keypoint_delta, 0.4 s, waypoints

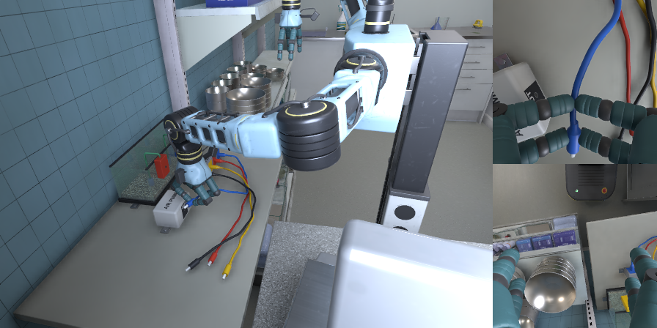R 140 219 1108, 0 100 0, -36 0 -93, 112, tips 19 -66 131, 19 66 131, -19 66 131, -19 -66 131. L -146 484 626, 1 100 2, 82 0 -57, 0, tips 19 7 108, 19 -8 108, -19 -12 107, -19 10 107. Base. Camera 1465, -2 51 86, 100 5 0

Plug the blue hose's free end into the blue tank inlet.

R501500500499501500499500500 L495475579499499494510499505t500487489i500519481m500519483r500481483 B500500500
